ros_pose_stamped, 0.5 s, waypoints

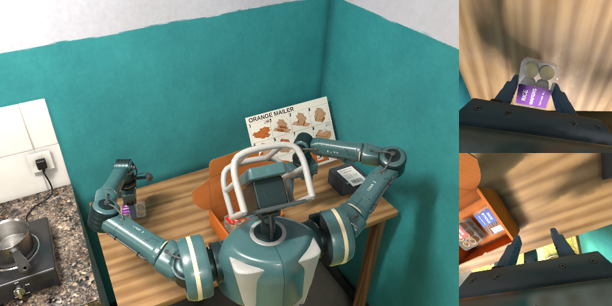R 391 -262 161, 0 -1 -100, 0 -100 1, 59. L 556 365 84, 1 -1 -100, -100 7 -1, 64. Base. Camera -777 306 1252, 79 -20 -58, -27 -96 -3
right_pose: {position: {x: 0.3906, y: -0.2619, z: 0.1608}, orientation: {x: 1.000, y: -0.002, z: 0.000, w: 0.003}}
right_gripper: {position: 0.0595}
left_pose: {position: {x: 0.5562, y: 0.3648, z: 0.0839}, orientation: {x: -0.680, y: 0.733, z: -0.007, w: 0.003}}
left_gripper: {position: 0.0637}
base: {forward: 0.0000, left: 0.0000, turn_left: 0.000}

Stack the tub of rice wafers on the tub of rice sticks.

right_pose: {position: {x: 0.3906, y: -0.2621, z: 0.1608}, orientation: {x: 1.000, y: -0.002, z: 0.001, w: 0.003}}
left_pose: {position: {x: 0.4442, y: 0.2764, z: 0.1047}, orientation: {x: -0.419, y: 0.908, z: -0.004, w: 0.001}}
left_gripper: {position: 0.0615}
base: {forward: -0.0001, left: -0.0003, turn_left: 0.000}
